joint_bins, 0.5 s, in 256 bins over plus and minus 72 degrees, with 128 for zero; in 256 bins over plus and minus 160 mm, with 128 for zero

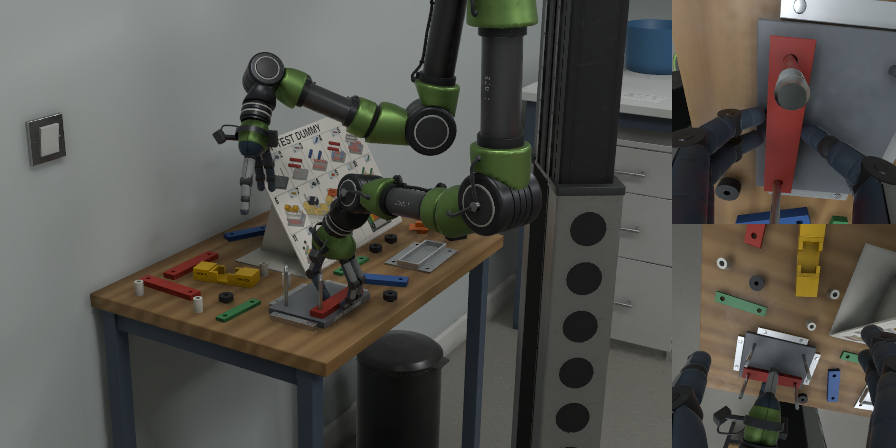R joints 0 0 114 39 -100 116, 466 -155 213, 0 0 -100, -25 -97 0, 126, tips 0 -75 146, 12 74 147, -12 74 147. L joints -53 -11 94 -14 -47 -154, 311 -65 32, -4 -1 -100, 83 -56 -3, 31, tips 0 23 144, 12 -25 146, -12 -25 146. Torso joints 816. Base. Camera 363 1795 848, -3 -94 -34, -100 3 0

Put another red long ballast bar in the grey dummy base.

130 138 102 124 148 128 194 128 143 128 128 112 128 128 112 128 128 126 146 131 113 123 70 128 129 129 128 127 128 128 128 128 128 128 128 128
